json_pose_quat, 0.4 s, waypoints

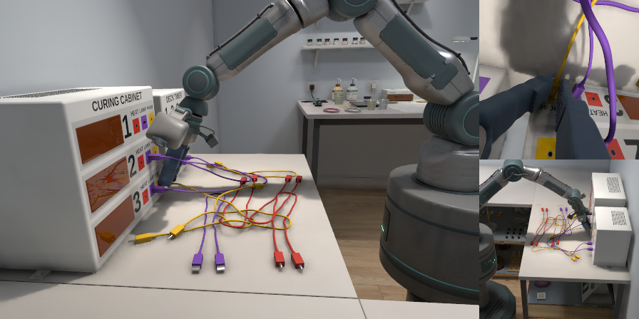R 651 380 52, 29 30 -91, -40 90 17, 12. Base. Camera 164 904 314, 45 -84 -30, -88 -47 -3
{"arm": {"position": [0.651, 0.380, 0.052], "rotation": [0.174, -0.185, 0.959, 0.121], "gripper": 0.012}, "base": [0.000, 0.000, 0.000]}

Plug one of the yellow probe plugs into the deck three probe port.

{"arm": {"position": [0.653, 0.381, 0.051], "rotation": [0.186, -0.185, 0.957, 0.124], "gripper": 0.001}}
